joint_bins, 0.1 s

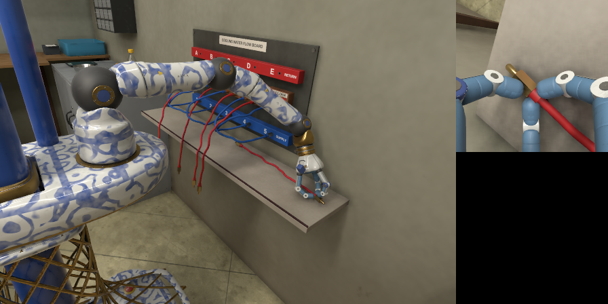R joints 2 82 -33 53 2 47 -90, 623 -298 768, -7 -52 -85, 12 84 -52, 14, tips 0 -18 131, 13 7 132, -11 5 132. Torso joints 574. Base. Camera -91 -693 1314, 56 69 -46, 79 -61 4

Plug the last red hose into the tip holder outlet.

124 117 128 146 125 117 122 0 128 128 128 128 128 128 128 128 128 128 128 128 128
